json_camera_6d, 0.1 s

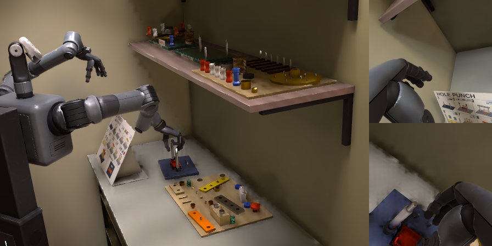R -56 127 2223, 7 94 32, 97 -14 19, 33, tips 17 22 124, 26 71 125, 6 71 125, -13 40 67. L -436 -226 2153, 7 94 33, -49 32 -81, 96, tips 17 13 122, 29 -106 123, 6 -107 125, -18 -107 121. Base. Camera 1779, -7 -94 -33
{"right": {"position": [-0.056, 0.127, 2.223], "rotation": [-0.223, -0.298, 0.928, 0.972, -0.137, 0.189], "gripper": 0.033, "thumb": [0.017, 0.022, 0.124], "index": [0.026, 0.071, 0.125], "middle": [0.006, 0.071, 0.125], "ring": [-0.013, 0.040, 0.067]}, "left": {"position": [-0.436, -0.226, 2.153], "rotation": [0.868, 0.101, -0.486, -0.491, 0.319, -0.810], "gripper": 0.096, "thumb": [0.017, 0.013, 0.122], "index": [0.029, -0.106, 0.123], "middle": [0.006, -0.107, 0.125], "ring": [-0.018, -0.107, 0.121]}, "base": [0.000, 0.000, 0.000]}

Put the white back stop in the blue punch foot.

{"right": {"position": [-0.040, 0.100, 2.189], "rotation": [-0.214, -0.300, 0.930, 0.975, -0.132, 0.181], "gripper": 0.025, "thumb": [0.017, 0.028, 0.123], "index": [0.026, 0.068, 0.124], "middle": [0.006, 0.068, 0.124], "ring": [-0.013, 0.040, 0.066]}, "left": {"position": [-0.436, -0.226, 2.152], "rotation": [0.868, 0.101, -0.486, -0.491, 0.320, -0.810], "gripper": 0.096, "thumb": [0.017, 0.013, 0.122], "index": [0.029, -0.106, 0.123], "middle": [0.006, -0.107, 0.125], "ring": [-0.018, -0.107, 0.121]}, "base": [0.000, 0.000, 0.000]}
